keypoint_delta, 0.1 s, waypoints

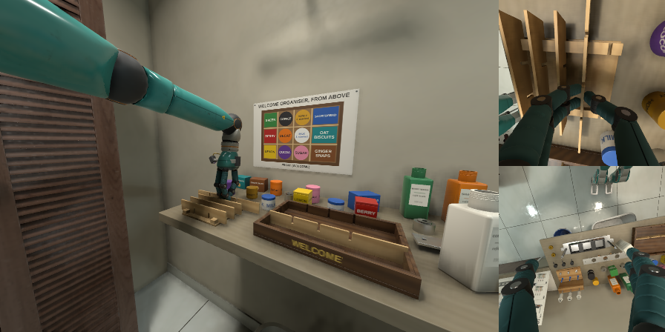R 470 -208 -7, 0 100 1, -76 -1 65, 126, tips 0 -75 146, 12 74 147, -12 74 147. L -74 176 539, -6 99 -8, 53 10 84, 1, tips 0 10 146, 12 -8 148, -12 -8 148. Base. Head 40 8. Camera 219, 0 14 99, 100 0 0

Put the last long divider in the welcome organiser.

R500499500500501499500501499 L501485500497500496502501504t500472482i500522487m500522487 B500500500 E499500
